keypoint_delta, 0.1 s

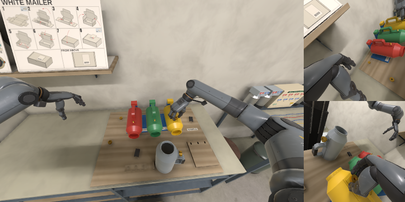R 161 527 438, -1 100 0, -93 -1 -38, 24, tips 16 27 122, 25 66 124, 6 70 124, -13 40 62. L -405 387 371, -1 100 0, -35 0 -94, 87, tips 17 5 123, 28 -98 125, 6 -99 125, -17 -99 121. Base. Head -5 41. Camera 724, 0 66 75, 100 0 0

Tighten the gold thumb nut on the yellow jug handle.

R498499500487500514517501487t500500501i500500500m500498500r500500505 L499500500499500495502500504t500501501i500500500m500500500r500500500 B500500500 E500500
